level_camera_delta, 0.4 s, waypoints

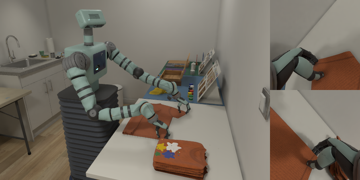R 140 676 1013, 0 100 0, 96 0 -29, 26, tips 13 20 105, 18 59 105, 4 58 106. L 330 676 1320, 0 100 0, -96 0 29, 33, tips 13 -16 105, 18 -62 105, 3 -62 105. Base. Camera 690, -1 35 94, 100 3 0

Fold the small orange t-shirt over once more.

R497502501500500500484t500508500i500492500m500490500 L495503502500500501487t500494500i500505500m500508500 B500500500
